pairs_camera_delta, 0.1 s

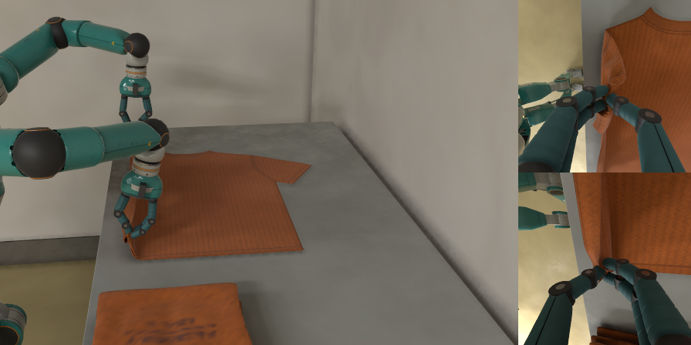R -288 131 1512, -24 91 34, 96 17 22, 0, tips 0 -8 145, 12 6 147, -12 4 146. L -368 -141 1948, -10 93 36, 98 4 18, 0, tips 0 9 146, 12 -3 147, -12 -4 146. Base. Camera 763, 1 -93 -38

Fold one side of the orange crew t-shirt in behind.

R: position x=+10 y=+0 z=+2 rotation rx=-0.4 ry=-0.7 rz=+1.6 thumb thumb_x=+0 thumb_y=+30 thumb_z=-20 index index_x=+0 index_y=-25 index_z=-14 middle middle_x=+0 middle_y=-22 middle_z=-13 | L: position x=+38 y=-1 z=+6 rotation rx=+0.4 ry=+0.2 rz=-0.5 thumb thumb_x=+0 thumb_y=-31 thumb_z=-20 index index_x=+0 index_y=+26 index_z=-16 middle middle_x=+0 middle_y=+23 middle_z=-14 | base forward=+0 left=+0 turn_left=+0.0
